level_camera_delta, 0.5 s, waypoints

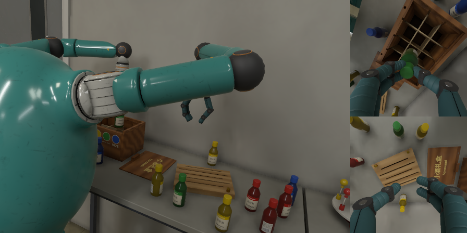R 108 269 886, 0 100 0, -91 0 41, 28, tips 0 -23 145, 12 22 146, -12 22 147. L -215 309 1117, 2 99 -10, -8 10 99, 11, tips 0 14 145, 12 -13 146, -12 -14 146. Base. Camera 541, 4 29 96, 99 -12 0

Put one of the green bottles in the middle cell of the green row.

R500499500500500500501t500500500i500500500m500500500 L501580499500500500489t500486493i500510497m500512495
